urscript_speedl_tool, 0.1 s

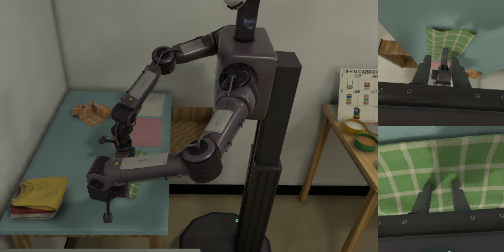R -227 992 1090, 0 100 0, 6 0 100, 33. L -214 881 865, 3 71 71, -100 0 4, 33. Base. Camera 1868, 2 57 82, 100 -4 0

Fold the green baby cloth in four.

speedl(in_tool([0.000, -0.003, 0.011, 0.00, 0.00, 0.00]), a=5) # right
rq_move(179) # right
speedl(in_tool([0.000, 0.000, 0.000, 0.00, 0.00, 0.00]), a=5) # left
rq_move(179) # left
set_base([0.000, 0.000, 0.00])
